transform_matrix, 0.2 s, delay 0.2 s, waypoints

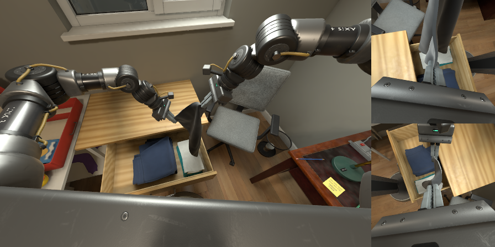R 495 -55 515, 5 47 -88, 98 14 13, 4. L 512 84 374, -5 -55 -83, -99 14 -4, 3. Base. Head 3 54. Camera 124 4 890, 58 3 -81, 5 -100 0
right matrix: -0.184 0.982 0.045 0.495 0.870 0.142 0.473 -0.055 0.458 0.127 -0.880 0.515; gripper: 0.004
left matrix: -0.133 -0.990 -0.047 0.512 -0.821 0.136 -0.554 0.084 0.555 -0.035 -0.831 0.374; gripper: 0.003
base: 0.000 0.000 0.000
head: 0.052 0.948

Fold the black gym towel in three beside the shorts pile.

right matrix: 0.044 0.998 0.048 0.457 0.908 -0.061 0.415 -0.079 0.417 0.025 -0.908 0.496; gripper: 0.000
left matrix: -0.314 -0.949 -0.017 0.517 -0.887 0.300 -0.350 0.099 0.338 -0.095 -0.936 0.422; gripper: 0.000
base: -0.001 0.000 0.000
head: 0.049 0.950
